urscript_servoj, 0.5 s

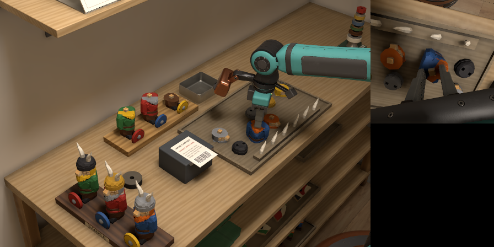R joints -16 -11 115 0 76 -15, 522 131 77, 0 0 -100, -51 86 0, 27. Base. Camera -241 1190 1043, 57 -55 -61, -68 -73 3
servoj([-0.2772, -0.1869, 2.0058, -0.0006, 1.3192, -0.2560])
rq_move(193)
set_base([0.000, 0.000, 0.0000])

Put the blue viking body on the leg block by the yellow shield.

servoj([-0.2781, -0.1792, 1.9928, -0.0008, 1.3262, -0.2725])
rq_move(255)
set_base([0.000, 0.000, -0.0001])
